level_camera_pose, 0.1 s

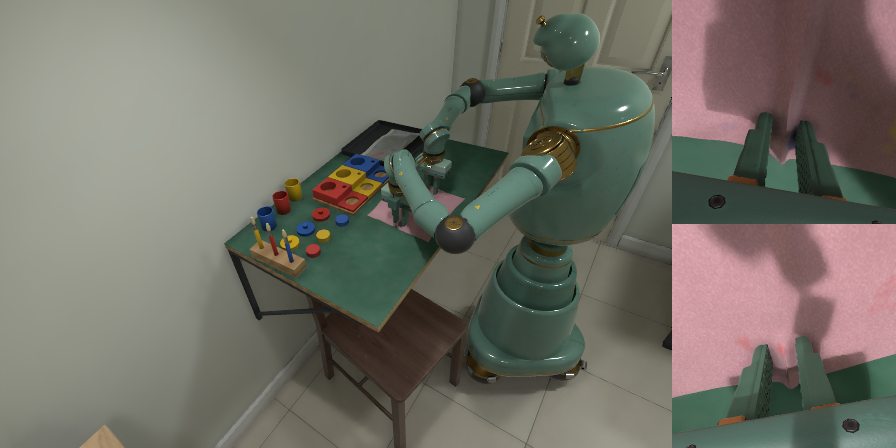R 239 818 1101, 0 100 0, -76 0 64, 21. L 112 818 950, 0 100 1, 76 1 -65, 21. Base. Camera 1782, -8 65 76, 99 12 0
R560705525500600500424500564021 L528704488500600501576501435021 B500500500

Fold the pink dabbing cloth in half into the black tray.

R559705525499600500423499564020 L528705487500600501576501435020
